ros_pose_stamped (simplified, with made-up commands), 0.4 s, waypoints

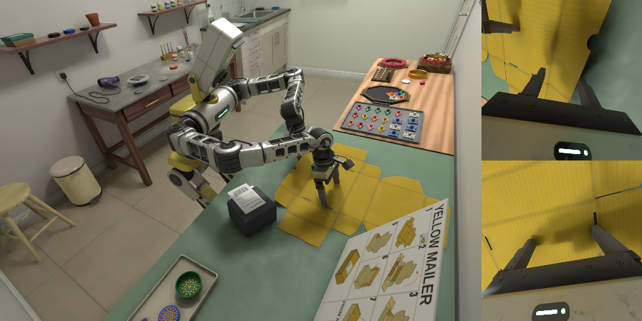R 615 -136 17, 28 -3 -96, -13 -99 0, 110. L 494 -6 35, 41 -8 -91, -90 10 -42, 60. Base. Camera 680 -802 672, -42 66 -62, 88 47 -10
right_pose: {position: {x: 0.6149, y: -0.1363, z: 0.0170}, orientation: {x: 0.988, y: -0.062, z: 0.141, w: 0.008}}
right_gripper: {position: 0.1098}
left_pose: {position: {x: 0.4940, y: -0.0059, z: 0.0349}, orientation: {x: -0.649, y: 0.730, z: -0.169, w: 0.130}}
left_gripper: {position: 0.0605}
base: {forward: 0.0000, left: 0.0000, turn_left: 0.000}

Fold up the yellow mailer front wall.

right_pose: {position: {x: 0.6130, y: -0.1364, z: 0.0040}, orientation: {x: 0.990, y: -0.057, z: 0.131, w: 0.008}}
right_gripper: {position: 0.1100}
left_pose: {position: {x: 0.5296, y: -0.0069, z: 0.0699}, orientation: {x: -0.630, y: 0.738, z: -0.234, w: 0.061}}
left_gripper: {position: 0.0514}
base: {forward: 0.0001, left: 0.0000, turn_left: 0.000}
